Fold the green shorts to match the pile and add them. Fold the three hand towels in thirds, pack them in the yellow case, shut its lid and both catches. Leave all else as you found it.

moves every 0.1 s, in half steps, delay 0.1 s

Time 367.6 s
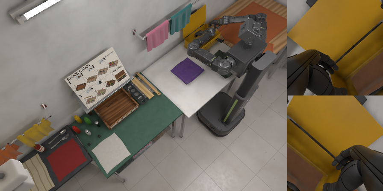C561 R631908659491599510436487575040t513513605i518565605m503565606r490566602l477568592e727865631 L598908630491599511564514425040t513487604i518434605m503435605r489435602l476432592e570856547

hold
hold
hold
hold
hold
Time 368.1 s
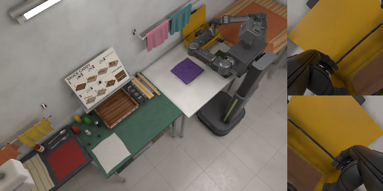C561 R632907659491599510436486575040t513513605i518565605m503565606r490566602l477568592e727865631 L598907630491599511564515425040t513487604i518434605m503435605r489435602l476432592e571857548

hold
hold
hold
hold
hold
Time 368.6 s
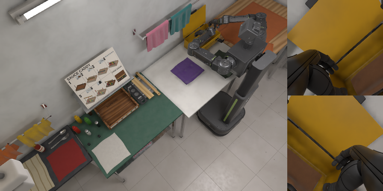C561 R632907659491599510436486575040t513513605i518565605m503565606r490566602l477568592e727865631 L598908630491599511564515425040t513487604i518434605m503435605r489435602l476432592e571857548

hold
hold
R489528511497500497500 L489528511497500497500e511498511
R477560525495500496500 L479560526493500495500e521510517
R467586539492500493500 L469584539492500493500e529522520
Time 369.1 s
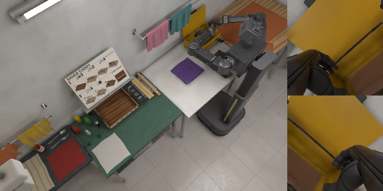C561 R631911661492599509436488576040t513513605i518565605m503565606r490566602l477568592e725867631 L597911632492599510565513425040t513487604i518434605m503435605r489435602l476432592e572857549

R466592542492500493500 L467590545492500493500e537542521
R466594542492500493500 L465592544490500492500e544560520
R467592539492500493500 L469590541492500493500e550562520
R476586527492500493500 L476586529490500492500e552564516
R484578517490500492500 L484578519493500491500e548558510
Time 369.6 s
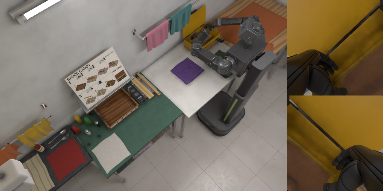C561 R624931669498600502435497576040t513513605i518565605m503565606r490566602l477568592e712874631 L591931641498600502565503424040t513487604i518434605m503435605r489435602l476432592e580867553

R490572509491500490500 L490574509491500490500e550558509
R493568506490500492500 L491570505491500490500e552548510
R495554502494500493500 L496556500
R497538501 L496540499
R499524497 L499526497
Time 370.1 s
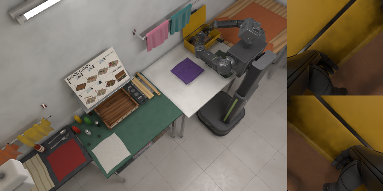C561 R622943671503600496435505576040t513513605i518565605m503565606r490566602l477568592e706878631 L589943643504600496565495424040t513487604i518434605m503435605r489435602l476432592e588875555

R501518496 L501518496
R500512496 L501512496
hold
hold
hold
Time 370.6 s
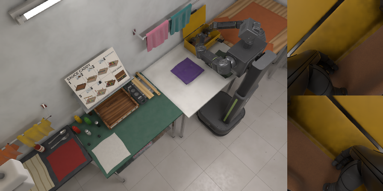C561 R622947671503600496435505576040t513513605i518565605m503565606r490566602l477568592e704880630 L589947643504600496565495424040t513487604i518434605m503435605r489435602l476432592e591877555

L500498496
hold
hold
hold
L498498495
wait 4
R501500498 L501500496
R501504498 L501502496
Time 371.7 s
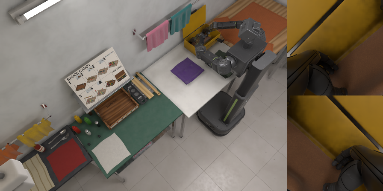C561 R622947671503600496435505576040t513513605i518565605m503565606r490566602l477568592e704880630 L589947643503600496565495424040t513487604i518434605m503435605r489435602l476432592e590877555

R501506498 L501504496
R500506496 L500506496
hold
hold
hold
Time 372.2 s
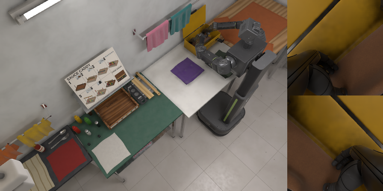C561 R622948671503600496435505576040t513513605i518565605m503565606r490566602l477568592e704880629 L589948643504600496565495424040t513487604i518434605m503435605r489435602l476432592e591878555

R501498498
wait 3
Rt500503500i500497500m500497500r500497500l500497500 Lt500497500i500503500m500502500r500502500l500504500
Rt500505500i500495500m500494500r500495500l500495500 Lt500495500i500505500m500505500r500504500l500506500
Rt500505500i500495500r500495500l500495500 Lt500495500r500504500l500506500
Rt500505500i500495500m500494500r500495500l500495500 Lt500495500i500505500m500505500r500504500l501506500
Rt500505500i500495500m500494500r500495500l500495500 Lt500496500i500505500m500505500r500504500l501505500
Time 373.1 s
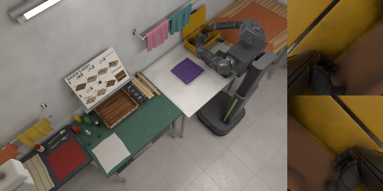C561 R622948671503600496435505576028t513518605i518559605m503559606r490560602l477562592e704880629 L589948643504600496565495424029t513482604i518440605m503440605r489439602l477439592e591878555

Rt500505500i500495500m500494500r500495500l500495500 Lt500496500i500505500m500505500r500504500l500505500
Rt500505500i500495500m500494500r500495500l500495500 Lt500496500i500505500m500505500r500504500l500505500
Rt500505500i500495500m500494500r500495500l500495500 Lt500496500i500505500m500505500r500504500l500505500
Rt500505500i500495500m500494500r500495500l500495500 Lt500496500i500505500m500505500r500504500l500505500
Rt500505500i500494500m500494500r500494500l500495500 Lt500496500i500505500m500505500r500504500l500505500
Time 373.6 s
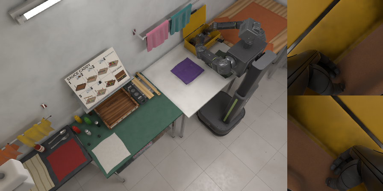C561 R622948671503600496435505576012t513526605i518552606m503549606r490552602l477554592e704880629 L589948643503600496565495424016t513476605i518448605m503448605r489445602l477447592e591878555

Rt500505500i500494500m500494500r500494500l500495500 Lt500495500i500505500m500505500r500504500l500505500
Rt500506500i500494500m500494500r500494500l500495500 Lt499495500i500505500m500505500r500504500l500505500
Rt500506500i500494500r500494500l500495500 Lt499495500i500505500m500505500r500504500l500505500
Rt500506499m500498499l501495500 Lt500495500i500506500m500505500r500504500l500505500
Rm500498499 Lt500495500i500506500m500505500r500504500l500505500
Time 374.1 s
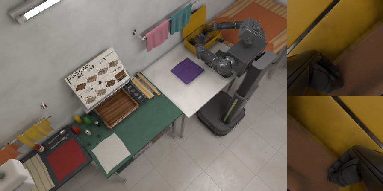C561 R622948671503600496435505576000t513534605i518544606m503542606r490544603l476546592e704880629 L589948643503600496565495424001t512469605i518455606m503456605r489452602l476455592e591878555

Rt500508497i499494498m500498499 Lt500495500i500506499m500505500r500504500l500505500
Rt501513495i499492497m501497498l500499500 Lt500495500i500505498m500505500r500505500
Rt500504499i499496499m500499500 Lt500494500r501505500l501502500
Lt500492499r501505500
Lt501492497i499503499m501502499r500505500
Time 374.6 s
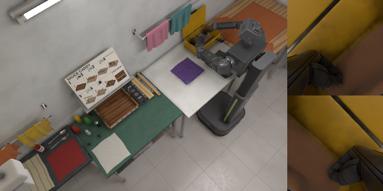C561 R622948671503600496435505576000t512536604i518543606m503541605r490543603l477544592e704880629 L589948643503600496565495424000t512466606i519459605m503460606r489458602l477460592e591878555

Rt501503499i500497499m500500499 Lt502486495i498508497m501505497
Ri500498499 Lt502481493i498511496m501506497r500502500
hold
Rt501505499i500498499 Lt502482493i499511495
Rt501505498
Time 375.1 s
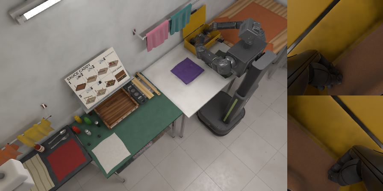C561 R622948671503600496435505576000t512534605i517541605m503541605r490543603l477544592e704880629 L589948643504600496565495424000t512463605i519459605m504460606r490462602l477460592e591878555

Lt502482493
Rt501504498
Li496509496
hold
hold
hold
hold
Ri501500500
hold
Rt500504499
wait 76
R500480496502500501500 L501480496502500501500
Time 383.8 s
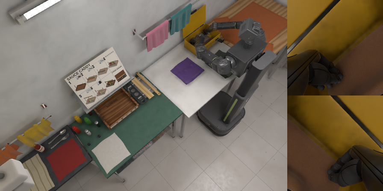C561 R622948671503600496435505576000t512534604i519541605m503541605r490543603l477544592e704880629 L589948643504600496565495424000t512460604i519459605m504460606r490462602l477460592e591878555

R502464494503500503500 L502464494503500503500
R502450494505500504500 L503450493
R502446494505500504500 L503448493505500504500e474492490
R502444494505500504500 L501446492505500504500
R502448494 L502448494t501501500i498499500m500499499r500497500l500498500
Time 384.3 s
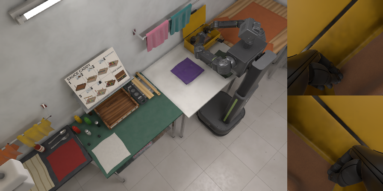C561 R623939671501600499435502576000t512534604i519541605m503541605r490543603l477544592e708877631 L590940642501600499565498424000t512460604i519459605m504460606r490462602l477460592e586876553

R502464494 L500462496504500501500t500503500i499499500m499498499r500496500l500496500
R501480496502500501500 L501480496502500501500
Lt500500499
Lt501498499i500502500
Lt501497499m500501500
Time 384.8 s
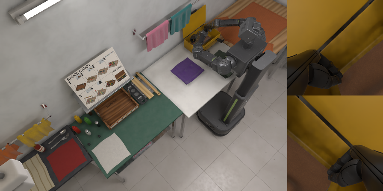C561 R623935670500600500435500576000t512534604i519541605m503541605r490543603l477544592e709876631 L590935642500600500565500424000t511463604i519457606m503458606r490458602l477456592e583874552

Lt501497499i499503500
hold
Lt501499499i499502499
Li500501500
Lt501498499
Lt501497499
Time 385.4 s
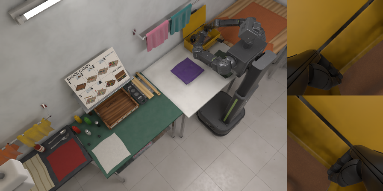C561 R623935670500600500435500576000t512534604i519541605m503541605r490543603l477544592e710876631 L590935642500600500565500424000t511464604i518459605m503459606r490458602l477456592e583874552

Lm501501499
hold
Lt501497499
Lt501496499
Ri499499499
Rt501504498
Lt500497499
hold
Lt500498499
Ri501500500
Rt501504499
Lt500497499
hold
Ri499500500
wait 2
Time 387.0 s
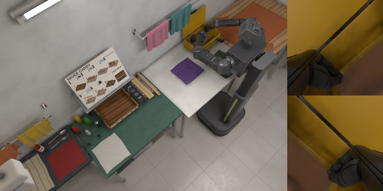C561 R623935670500600500435500576000t512534604i518542605m503541604r490543603l477544592e709876631 L590935642500600500565500424000t511464604i519458606m503458606r490458602l477456592e583874552

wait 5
Lm500501500
Lt501497499i500501500
hold
hold
Lm500501499
Li500501499
R498502499t500498500i501505501m500505501r499505500l499505501 L499502497t500503500i501496501m500495500r499495501l499495501
R496506500t500486501i502516502m499515502r499510500l498514501 L497506501t500515501i501486502m499485502r499484501l498488501
R495508502498500499500t500478501i501522502m500523501r500520500l500521500 L495510502498500499500t500524501i500475502m499475502r500481500l500478500
R495510502t500480500i500522500m501518500r500520500l501517499 L495510502t500522500i500482500m500483499r501481499l500484500
